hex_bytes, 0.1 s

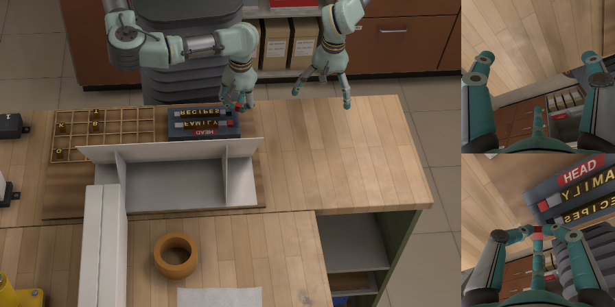R 53 1284 1187, 0 100 0, -63 0 77, 16, tips 0 -17 147, 14 8 147, -14 8 147. L 285 1224 1200, 0 100 0, -98 0 -19, 142, tips 0 82 147, 71 -41 147, -71 -41 147. Base. Camera 2214, 2 78 62, 100 -2 0

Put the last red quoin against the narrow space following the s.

82D81F7FC8017FFA1BFDB800800800800800800800800800800800800800800800000800800800800800800800800800800800800
